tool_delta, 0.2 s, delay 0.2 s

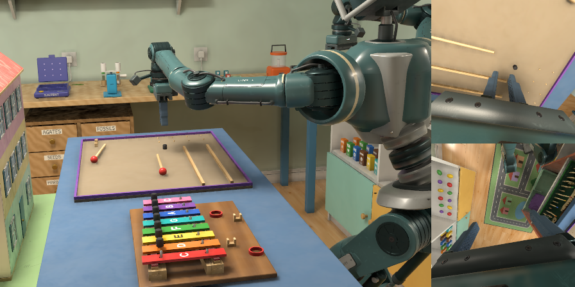R 408 277 1894, 0 100 0, -74 0 -67, 110. L -166 395 1722, 1 100 0, -19 0 98, 23. Base. Camera 505, 0 26 96, 100 2 0

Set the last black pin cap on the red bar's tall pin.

R500500500 L497541521499500500500 B500500500
